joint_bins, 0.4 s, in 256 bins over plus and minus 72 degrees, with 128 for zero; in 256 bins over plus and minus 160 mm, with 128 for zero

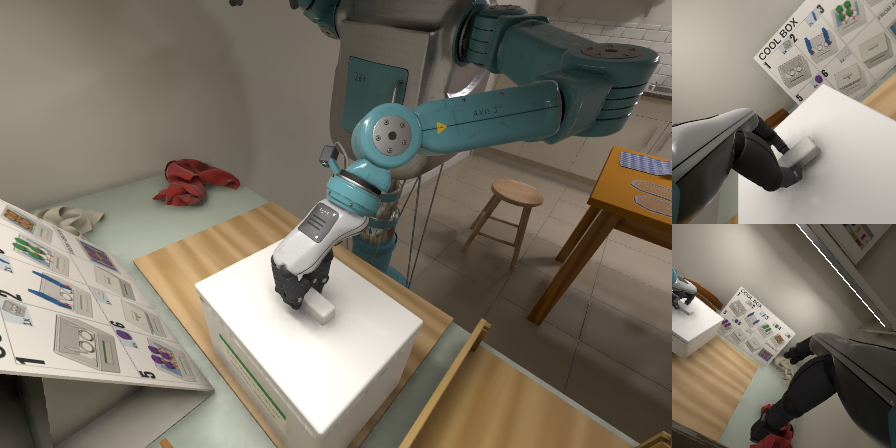R joints 129 22 -81 110 90 -99 88, 403 -39 495, 0 0 -100, 100 0 0, 96, tips 15 -12 123, 21 106 124, 4 106 125. L joints 87 54 -94 86 59 -51 49, 599 341 185, -1 0 -100, -100 -8 1, 12, tips 15 -25 124, 16 -58 125, 7 -45 62. Torso joints 349. Camera 764 555 501, -57 -58 -59, -75 66 8

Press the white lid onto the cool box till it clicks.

128 128 128 129 128 128 129 255 128 128 128 128 128 128 128 128 128 130 129 129 130 129 125 127 0 128 128 128 128 128 128 128 128 128 128
